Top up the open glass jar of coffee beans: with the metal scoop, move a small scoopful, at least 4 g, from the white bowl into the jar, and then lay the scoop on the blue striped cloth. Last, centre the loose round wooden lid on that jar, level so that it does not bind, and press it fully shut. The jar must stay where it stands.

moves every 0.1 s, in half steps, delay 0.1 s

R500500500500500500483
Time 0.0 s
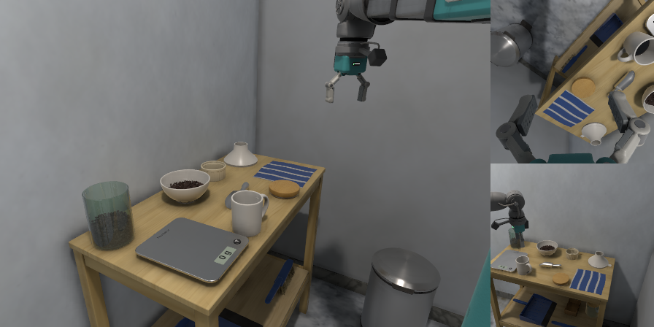C521 R554527427500600501404500471070e557478401

R493500505499504503500
R482500514496510506500
R467498525492518512500
R454498535489526515500
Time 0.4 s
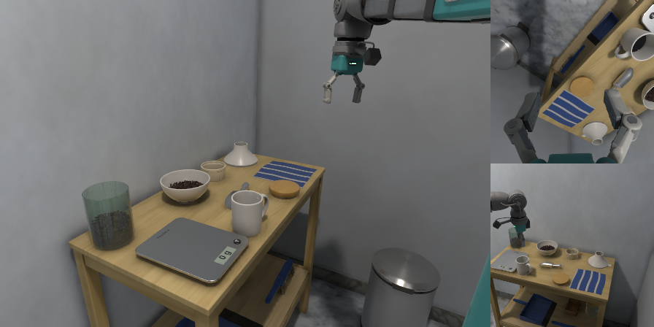C521 R550527430495600498402495479054e555478406

R446496538485528517500
R445494540484530518500
R447492540483530516500
R445490540481530517500
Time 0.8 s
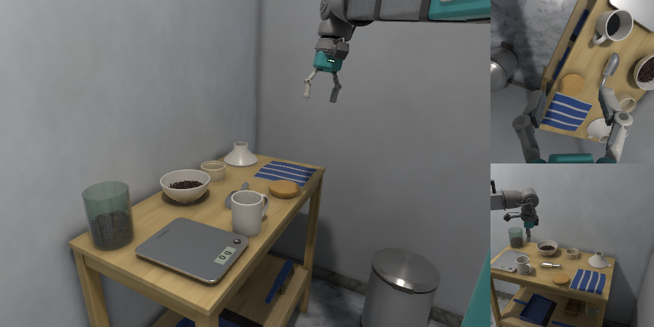C521 R539526439481598489402482502053e551478419

R445488540481528517500
R448486541480528515500
R449486539478526514500
R447484540476526515500
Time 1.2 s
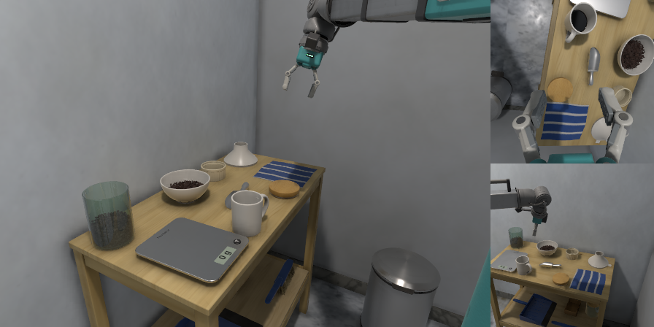C521 R527523448467592479407473526053e547478432

R448482541475526513500
R450480541474524511500
R451478542474524511500
R452476542472524510500
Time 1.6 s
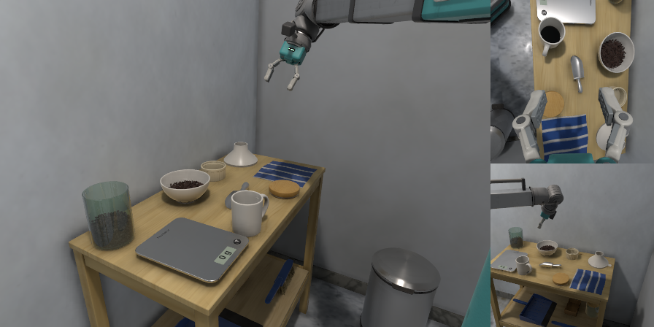C521 R516519457455584470417473548053e542478446

R453474544472522510500
R453472544471520508500
R453472544468520507500
R455470543468520507500
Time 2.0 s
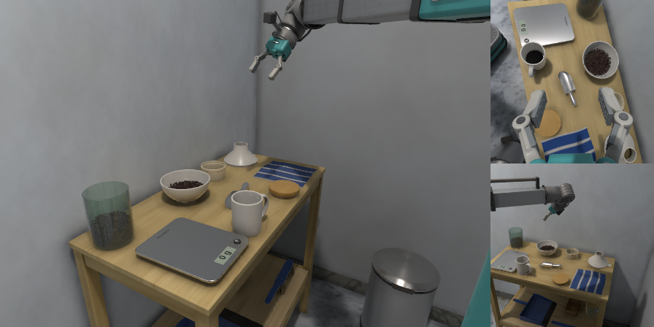C521 R506514466444573460427481566053e537478460

R458470544468518507500
R458466546467516505500
R465470541469512504500
R474476531476510504500
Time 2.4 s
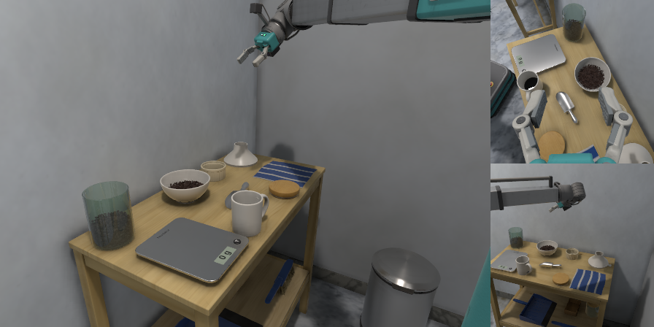C521 R497508476437560451436496577053e532478474

R485484517486506502500
R494492507
hold
hold
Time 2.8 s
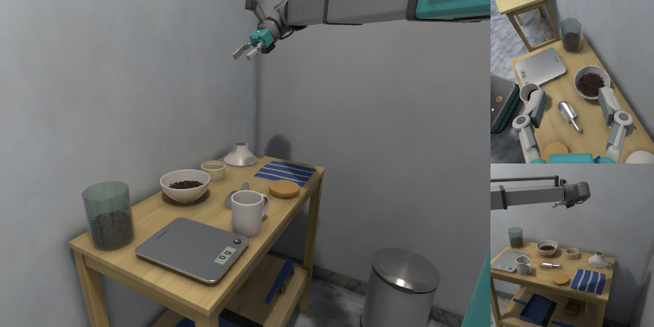C521 R495506478435556449438500579053e531478478

hold
R500504500
R500510500e500512500
R500518500e500520500
R500526500e500526500
R500532500e500534500
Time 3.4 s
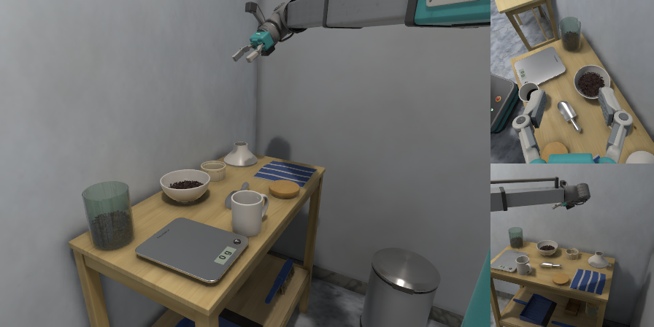C521 R495509478435556449438500579053e531482478

R500538500e500538500
R500546500e499542498
R500552500e497544499
R499554498e497544497
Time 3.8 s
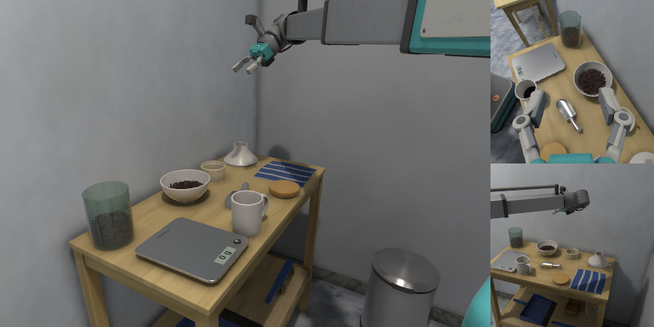C521 R495517478435557449438500579053e531491477

R499554498e498544496
R502550499e500544500
R503550501e501544502
R500552500e500544500
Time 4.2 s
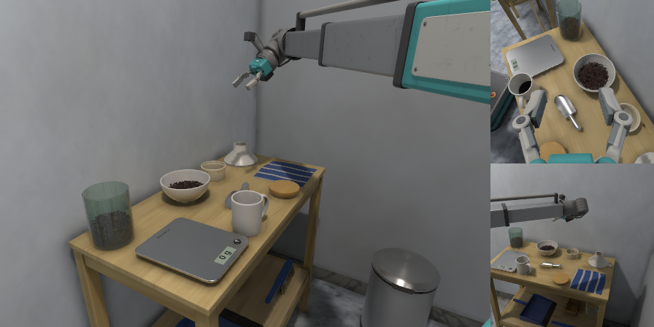C521 R495528478436558450438500579053e531501477

R500550500e498544501
R500550500e500544500
R500550500e500544500
R500552500e500544500
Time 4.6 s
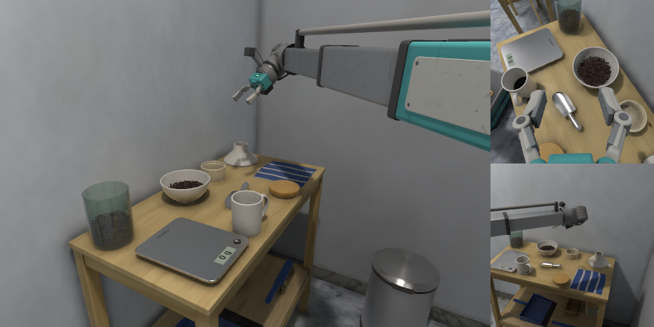C521 R495538478436558450438500579053e531511477

R500552500e500544500
R500550500e500544500
R500552500e500544500
R500548500e500544500
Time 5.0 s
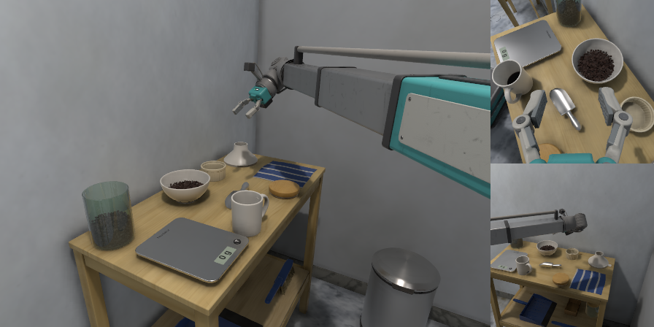C521 R495548478436558450438500579053e531521477

R500548500e500544500
R502550499e500544500
R500552500e499544498
R500550500e499544498
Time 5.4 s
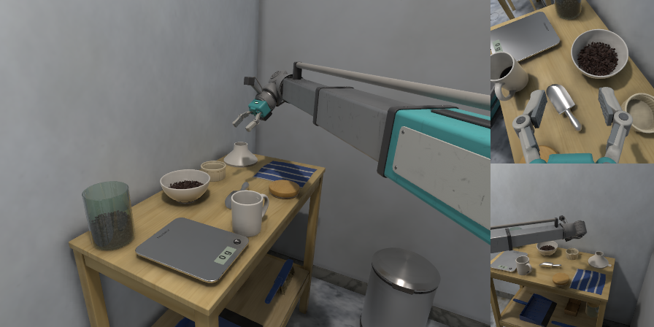C521 R495558478436558450438500579053e531531477

R499550498e500544500
R499548498e500544500
R500552500e500544500
R500550500e500544500
